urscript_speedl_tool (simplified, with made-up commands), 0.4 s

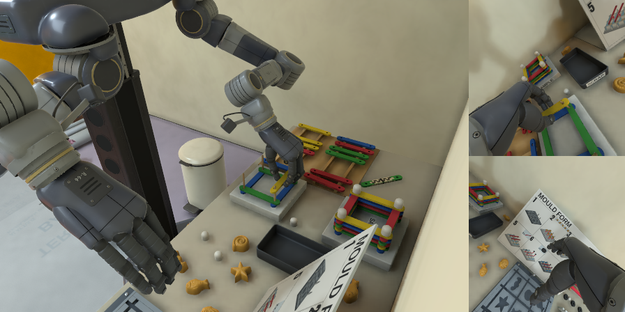R -153 344 280, 0 100 0, 90 0 -43, 96, tips 15 -12 123, 21 106 124, 4 106 125, -13 107 122, -28 104 102. L 82 533 639, 0 100 0, -81 0 59, 13, tips 15 -33 125, 24 -61 125, 6 -61 125, -10 -41 65, -22 -39 58. Base. Camera 1397, -4 58 81, 100 7 0

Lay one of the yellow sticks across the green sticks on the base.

right: speedl(in_tool([0.000, 0.000, 0.000, 0.00, 0.00, 0.00]), a=5)
right: rq_move(0)
right: set_thumb([0.000, 0.000, 0.000])
right: set_index([0.000, 0.000, 0.000])
right: set_middle([0.000, 0.000, 0.000])
right: set_ring([0.000, 0.000, 0.000])
right: set_little([0.000, 0.000, 0.000])
left: speedl(in_tool([-0.002, 0.000, 0.069, 0.00, 0.00, 0.00]), a=5)
left: rq_move(255)
left: set_thumb([0.000, 0.000, 0.000])
left: set_index([0.000, 0.000, 0.000])
left: set_middle([0.000, 0.000, 0.000])
left: set_ring([0.000, 0.000, 0.000])
left: set_little([0.000, 0.000, 0.000])
set_base([0.000, 0.000, 0.000])
